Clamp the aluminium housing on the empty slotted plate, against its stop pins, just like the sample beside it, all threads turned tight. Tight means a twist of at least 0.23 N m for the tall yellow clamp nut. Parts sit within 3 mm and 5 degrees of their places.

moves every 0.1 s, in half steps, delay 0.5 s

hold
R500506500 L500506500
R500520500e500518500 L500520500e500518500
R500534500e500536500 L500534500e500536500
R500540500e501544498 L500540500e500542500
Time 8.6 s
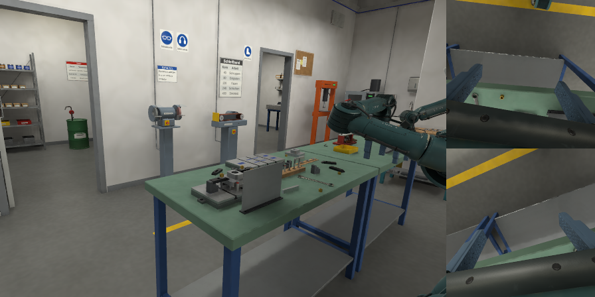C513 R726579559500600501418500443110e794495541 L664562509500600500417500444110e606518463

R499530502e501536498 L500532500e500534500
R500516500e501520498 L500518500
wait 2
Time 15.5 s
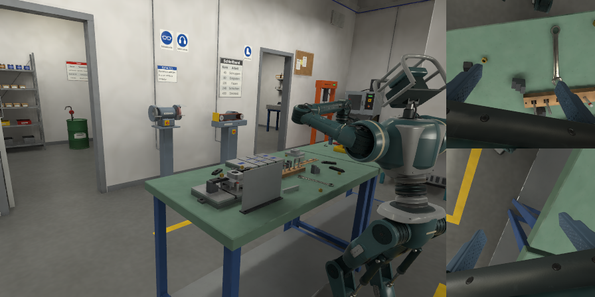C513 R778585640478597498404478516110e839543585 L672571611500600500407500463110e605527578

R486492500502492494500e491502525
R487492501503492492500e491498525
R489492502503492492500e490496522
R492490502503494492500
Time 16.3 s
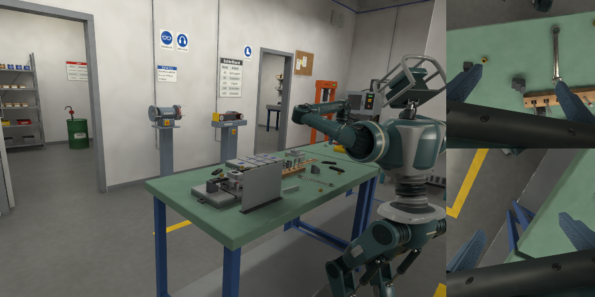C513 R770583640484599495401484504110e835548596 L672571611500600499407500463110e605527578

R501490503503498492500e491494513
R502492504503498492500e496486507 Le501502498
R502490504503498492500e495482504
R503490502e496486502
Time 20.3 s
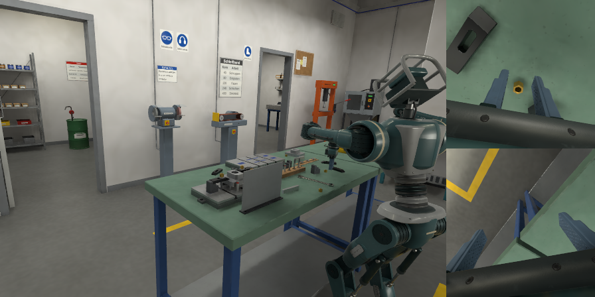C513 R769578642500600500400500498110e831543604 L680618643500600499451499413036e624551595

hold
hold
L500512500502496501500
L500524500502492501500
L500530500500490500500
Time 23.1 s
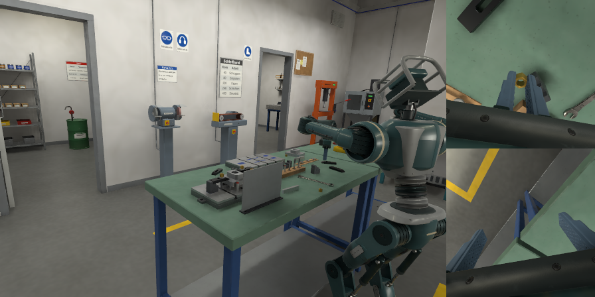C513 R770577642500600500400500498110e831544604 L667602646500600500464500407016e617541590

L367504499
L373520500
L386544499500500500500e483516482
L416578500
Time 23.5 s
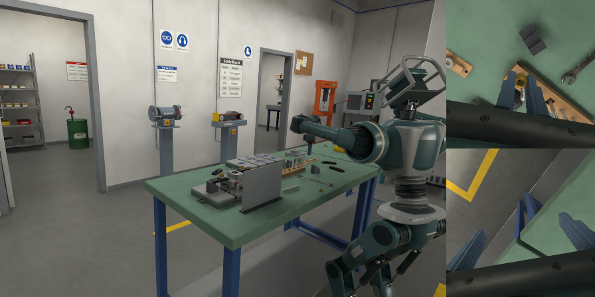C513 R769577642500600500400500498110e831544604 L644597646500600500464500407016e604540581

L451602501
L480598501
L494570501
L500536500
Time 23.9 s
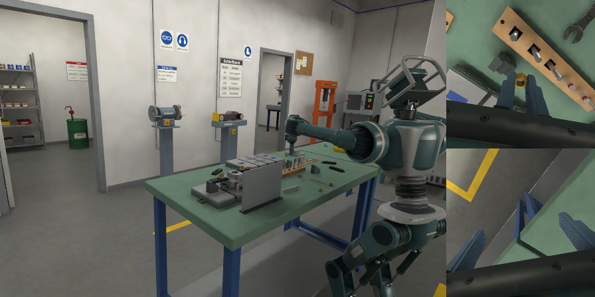C513 R769577642500600500400500498110e831544604 L613599647500600500465500407016e597543573

L502512501
hold
hold
hold
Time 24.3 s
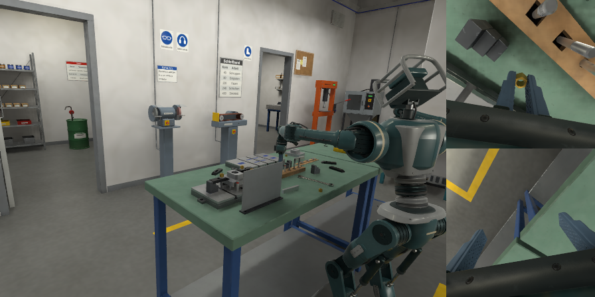C513 R769578642500600500400500498110e831543604 L600617647500600499464500407016e596551573

L500504500
L502508501
L502512501
L502512501
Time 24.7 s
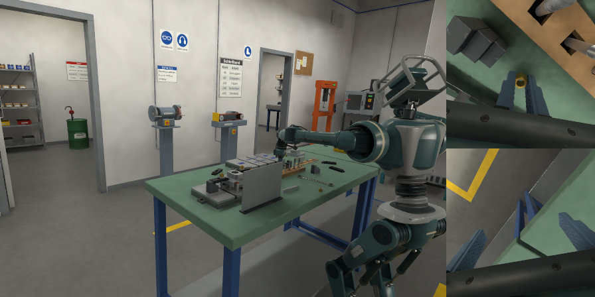C513 R769578642500600500400500498110e831543604 L600622647500600500464500407016e597553573

L500512500
L500512500
L500500500
hold
hold
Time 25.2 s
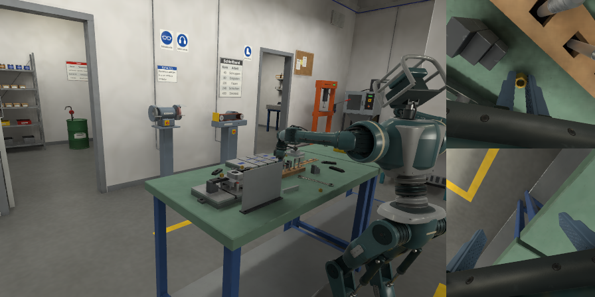C513 R769578642500600500400500498110e831543604 L600624647500600500464500407016e597554573

L499500497
hold
L500500500
L500500500500500500517
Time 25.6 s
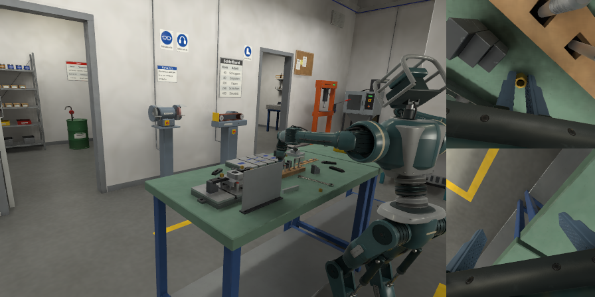C513 R769578642500600500400500498110e831543604 L600624647500600500464500407016e597554574

hold
hold
hold
hold
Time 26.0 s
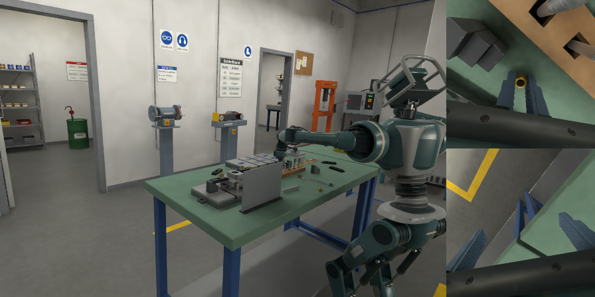C513 R769578642500600500400500498110e831543604 L600624647500600500464500407016e597554573

hold
L500474500
L499444494
L500416474500502500500
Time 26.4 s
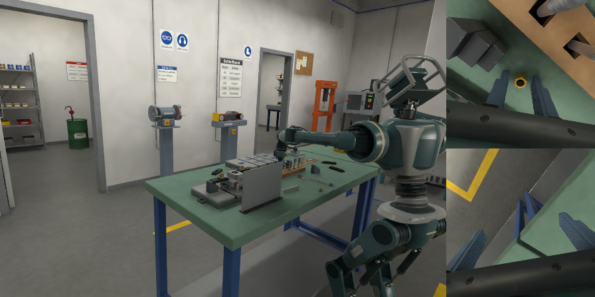C513 R769577642500600500400500498110e831543604 L600624647500600500464500407033e597554573

L502406449
L504412421500504500500
L504428400500506500500
L503438387500506500500
L505440383497506501500
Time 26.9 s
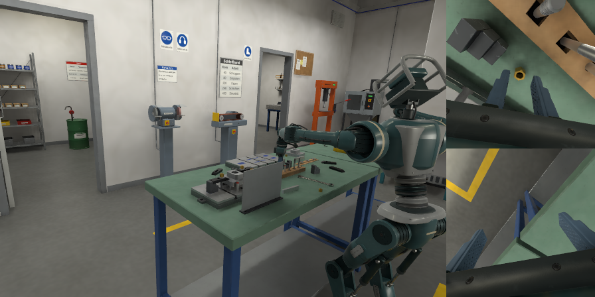C513 R769578642500600500400500498110e831543604 L600617646500600500464500407033e596552572

L505442383497506501500
L504442385498506499500
L504440385498506499500e489492400
L504440385498506499500e497494402
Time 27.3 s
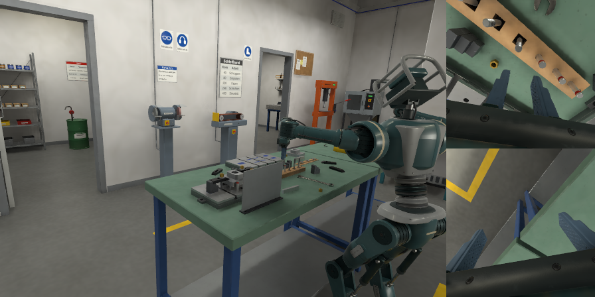C513 R769578642500600500400500498110e831543604 L601599628500600501461501408033e587544557

L505442386498506499500
L505446391497506501500
L505456412497506501500
L503468437
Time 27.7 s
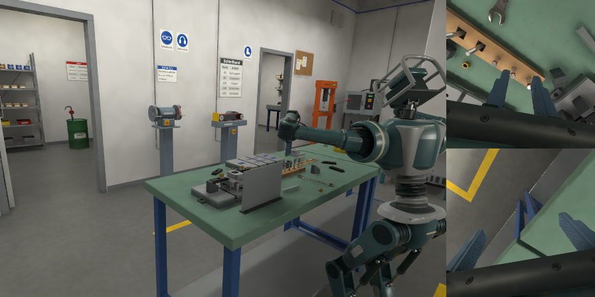C513 R769578642500600500400500498110e831543604 L601586604500600501457500410033e581541535

L502484468
hold
hold
hold
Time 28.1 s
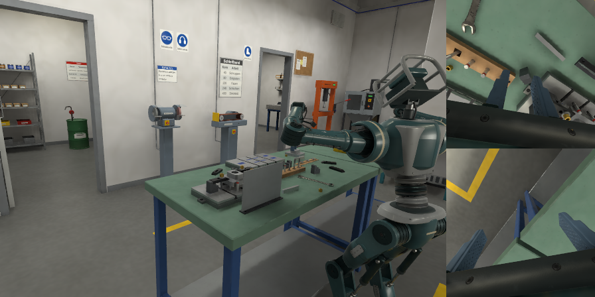C513 R769578642500600500400500498110e831543604 L602575584500600501454500411033e580542515

B500501502
B499502509
B498505518
B497507528
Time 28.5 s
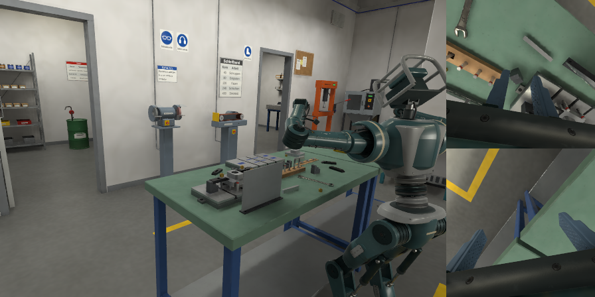C513 R769577642500600500400500498110e831543604 L602571575500600500452500412033e581543509

B497510538
B496512546
B495515554
B494517562
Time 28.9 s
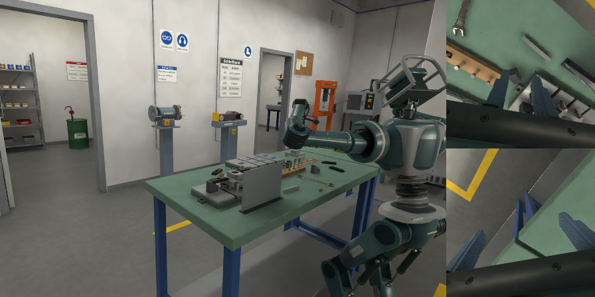C513 R767578642500600500400500496110e830543605 L601571573500600500454499411033e581543507

B493518568
L498500499 B492519573
B492520577
B492521581
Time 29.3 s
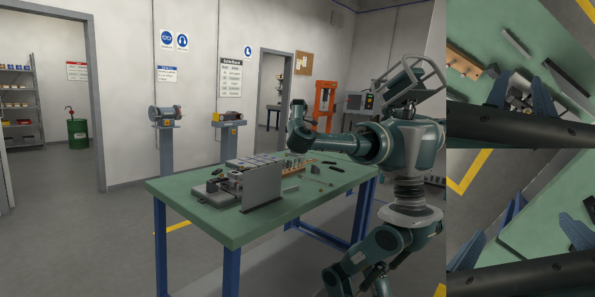C513 R751578645500600500401500484110e819543614 L594571557500600500465499406033e582543491

B492522582
B491522583
B491521582
B491521581
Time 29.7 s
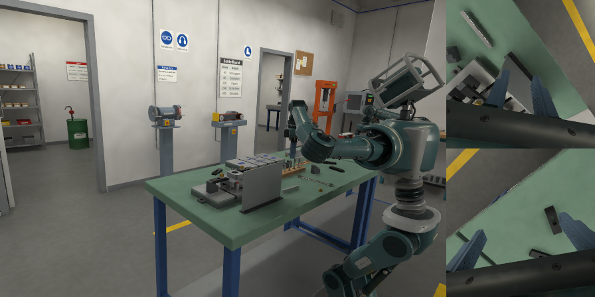C513 R721578644500600500407500464110e796543627 L585571525500600500485500401033e587543460

B492520578
B493519574
B493518570
B494517563
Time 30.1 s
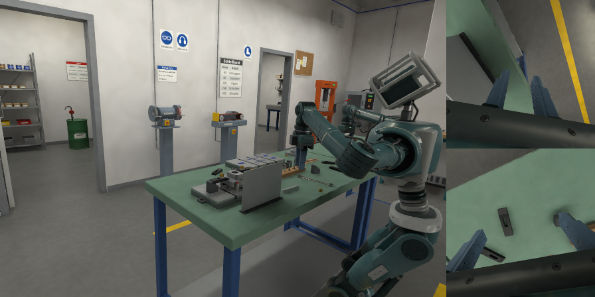C513 R687578635500600500418500443110e764543637 L584571487500600500509500400033e602543424

B495515556
B496513548
B496510539
B497508530
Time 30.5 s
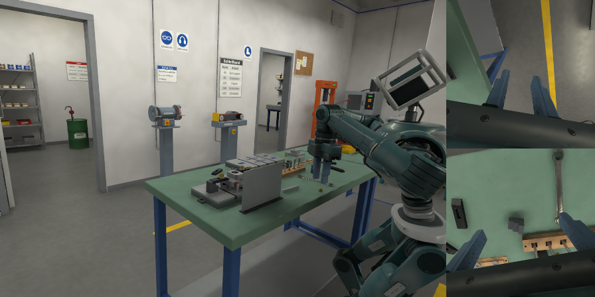C513 R662577621500600500431500427110e732543639 L591571456500600500529500404033e624543394

B498506521
B499503512
hold
hold
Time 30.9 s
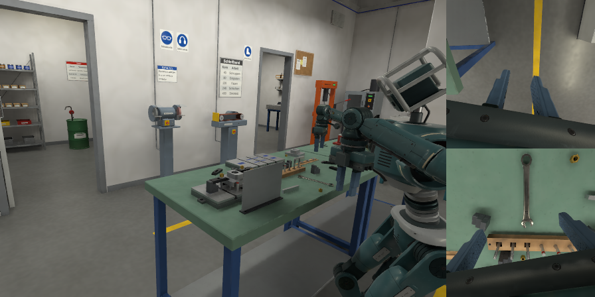C513 R641577605500600500446500416110e709543635 L602571429500600500546500411033e644543376

hold
hold
hold
hold
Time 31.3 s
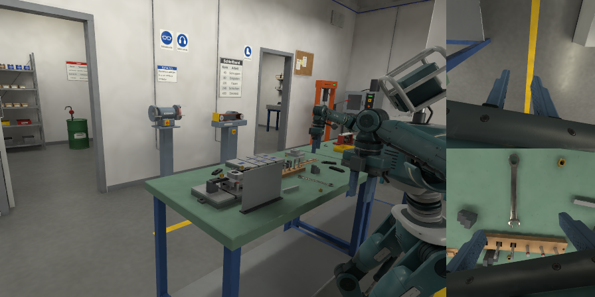C513 R636577599500600500451500413110e700543633 L606571421500600500551500414033e653543370

R499520483500508500460
R499544461500520500460
R499568440500530500460
R498586427500538500460
R500594421498542499460
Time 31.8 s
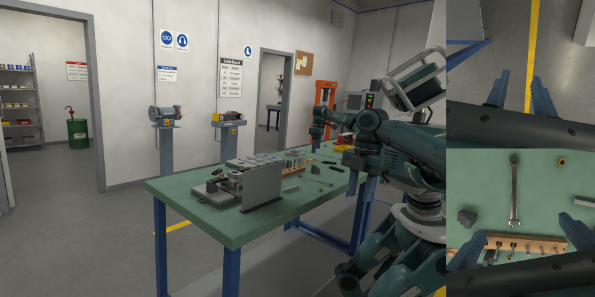C513 R636577600500600500450500413110e700543633 L606571422500600500551500414033e653543370

R500596416498542499460
R500594416500542500467e411478482
R500590421499540502500
R497572436499534502500
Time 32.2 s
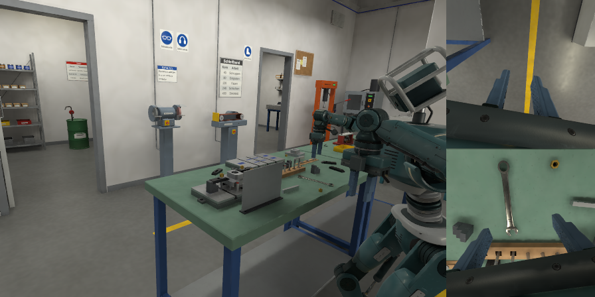C513 R636586592500600500440500420087e698543633 L606571422500600500551500414033e653543370

R499552454497524501500
R499528476499512502500
R499510490500504500500
hold
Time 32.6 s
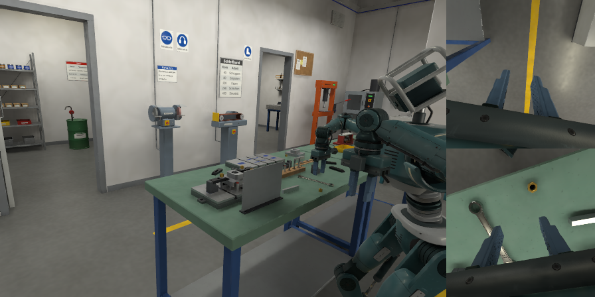C513 R635606575501600500419501442051e683539631 L606571422500600500551500414033e653543370

hold
hold
hold
R502522501499506502500
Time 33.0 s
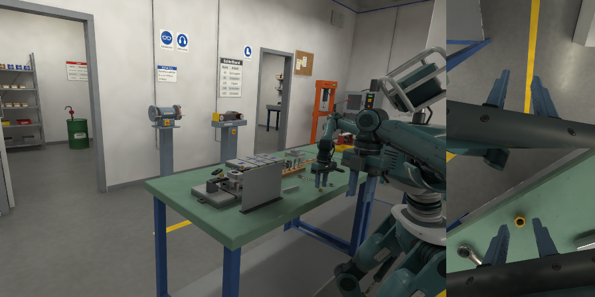C513 R635618565500600500410500457036e669539627 L606571422500600500551500414033e652543370

R503540502499510502464
R503532502500508500500
hold
hold
hold
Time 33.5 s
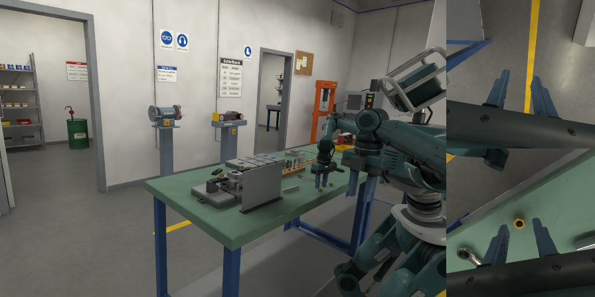C513 R634618564500600500409500458036e668539627 L606571422500600500551500414033e652543370

hold
hold
hold
R500474500
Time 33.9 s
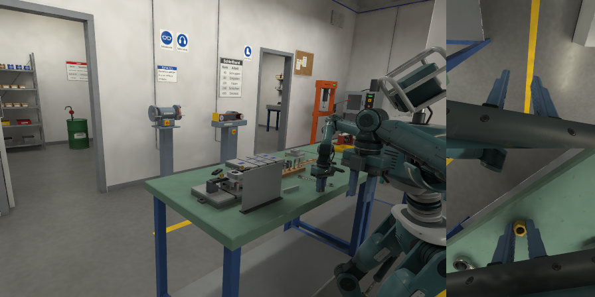C513 R635623565499600500407499463016e668542627 L606571422500600500551500414033e653543370

R497444505
R480416520e536468511
R461408541e539468509
R435428565
R418462585
R410488594
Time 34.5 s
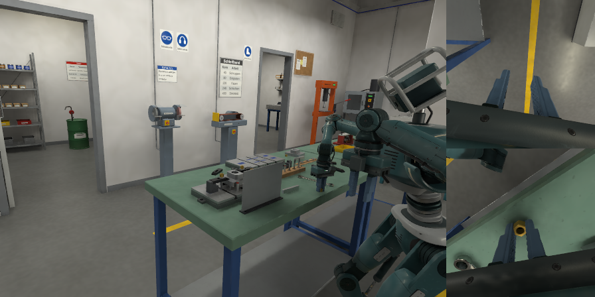C513 R635622565500600500407500463016e668541627 L606571422500600500551500414033e653543370

R407498597
R406502599e475496491
R405502600e464492486
R404502599502500501500
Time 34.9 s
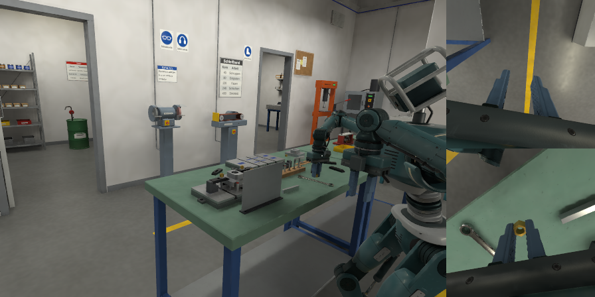C513 R627604573499600499407499462016e676536629 L606571422500600500551500414033e653543370

R406504599
R407510597
R410522594
R422552578502500501500
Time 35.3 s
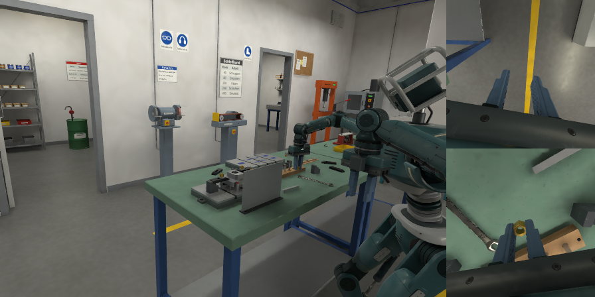C513 R609603594500600499407500463016e674536629 L606571422500600500551500414033e653543370

R443582558
R468586534
R487572513
R497542501
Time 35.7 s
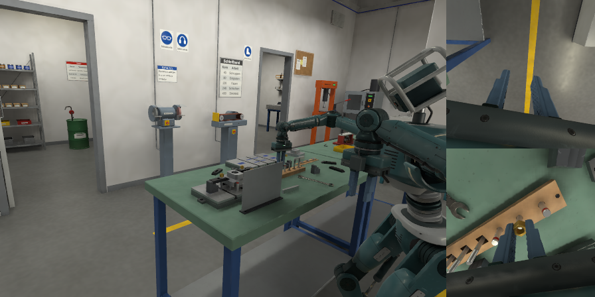C513 R592603612501600499407500463016e663537624 L606571422500600500551500414033e653543370

hold
hold
hold
R500502500
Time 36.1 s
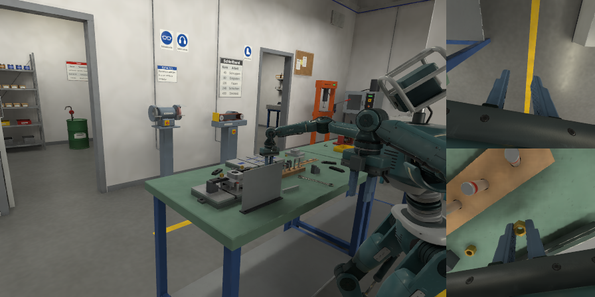C513 R578617628501600499407500463016e650545617 L606571422500600500551500414033e653543370

R500506500
R500510500
R498512499
R498512499
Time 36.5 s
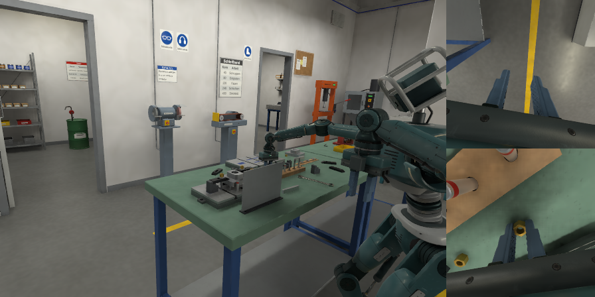C513 R578622628500600499407500463016e649548617 L606571422500600500551500414033e653543370

R500500500
hold
hold
hold
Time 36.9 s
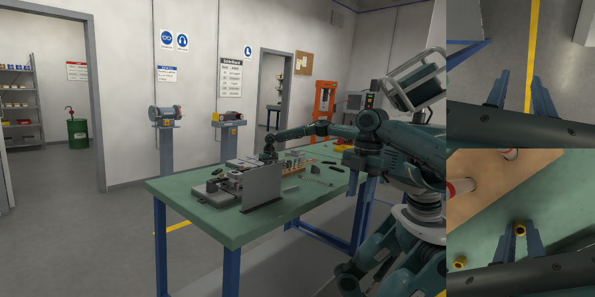C513 R578623628500600499407500463016e649548616 L606571422500600500551500414033e653543370

hold
hold
R498500499500500500517
hold
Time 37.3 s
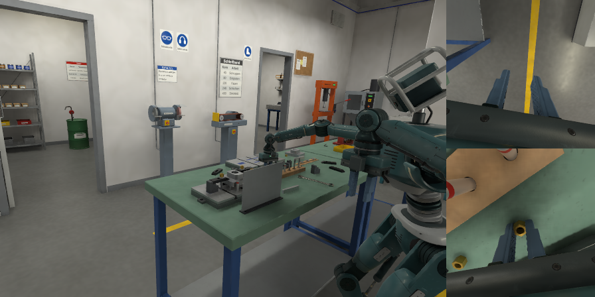C513 R578623628500600499407500463016e649548616 L606571422500600500551500414033e653543370

hold
hold
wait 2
R500474500
R501444498500502500500
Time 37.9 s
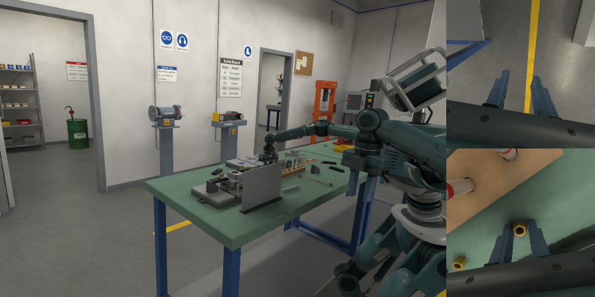C513 R577623628500600499407500463027e649549616 L606571422500600500551500414033e653543370

R505414482499512502500
R513406463498522503500
R518426436495536504500
R524460416492550504500
R527484401491558506500
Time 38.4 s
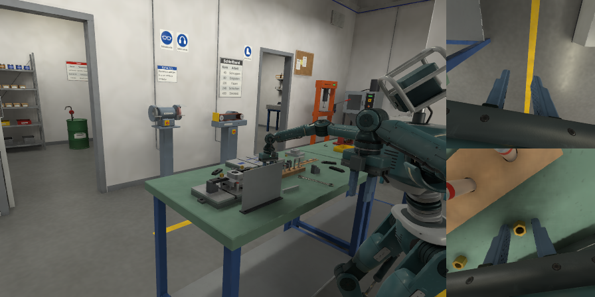C513 R577621628500600499407500463033e649548616 L606571422500600500551500414033e653543370

R529496397489560505500e527484513
R529500397488558504500e521486509
R529500397485558505500e513492506
R528500399485560505500e508492503
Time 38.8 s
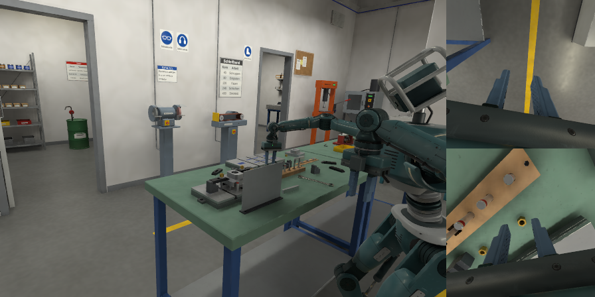C513 R579604620497600498403497478033e655539620 L606571422500600500551500414033e653543370

R528500399486560503500e501490498
R529502397484560502500e493488493
R527506401483558501500
R523530414483550501500
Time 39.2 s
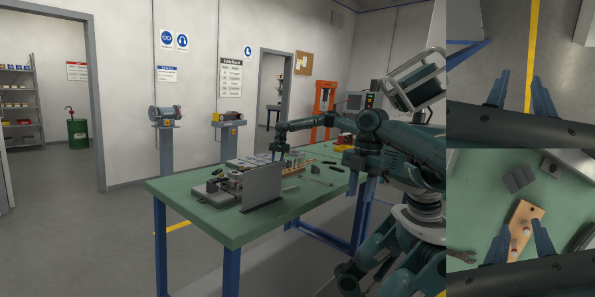C513 R585602599491599493402493520033e661536623 L606571422500600500551500414033e653543370

R518556433487538498500
R512568460491524499500
R505560484
R502536497
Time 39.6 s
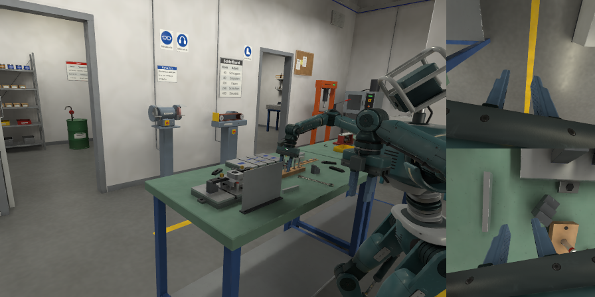C513 R590602577484598489420494560033e662534623 L606571422500600500551500414033e653543370

hold
hold
hold
hold
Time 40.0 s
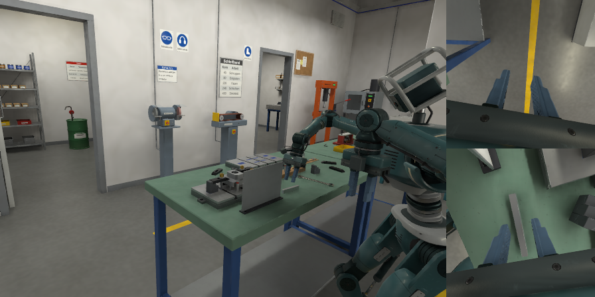C513 R594612562480597485440500580033e657536620 L606571422500600500551500414033e653543370

R508520505
R516540508500502500467
R513534506
hold
hold
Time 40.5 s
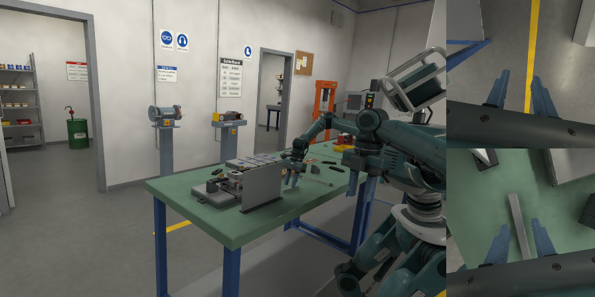C513 R594616562479597484440500580033e656538620 L606571422500600500551500414033e653543370

hold
hold
hold
hold
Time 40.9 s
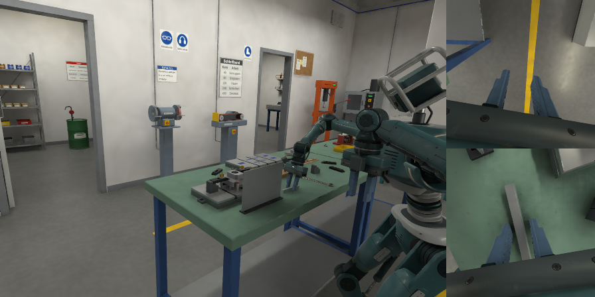C513 R596622563479597484441500581023e657540621 L606571422500600500551500414033e653543370

R502472501e508482503
R502442504
R508406513500504500500
R516386523500506500500
R520376532498508499500
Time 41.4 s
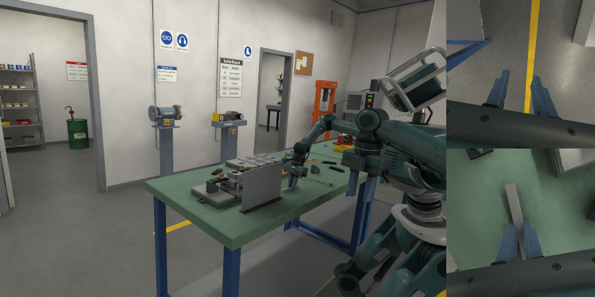C513 R596622563479597484441500581011e657540621 L606571422500600500551500414033e653543370

R524376537498510499500e561468521
R527378539498510499500e557472516
R525382538498510499500e550476511
R521406530498508499500
